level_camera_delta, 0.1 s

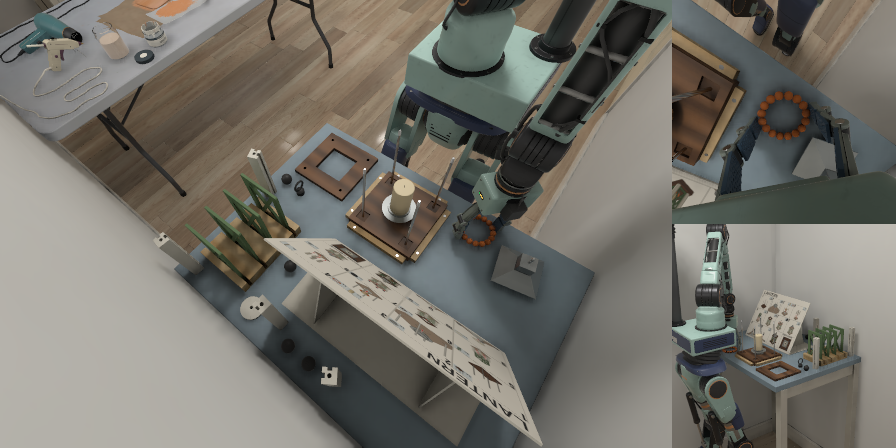R 291 678 338, 0 100 0, 99 0 17, 84. Base. Camera 698, -5 88 47, 100 6 0

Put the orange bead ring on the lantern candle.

R496479498500500500488 B500500500
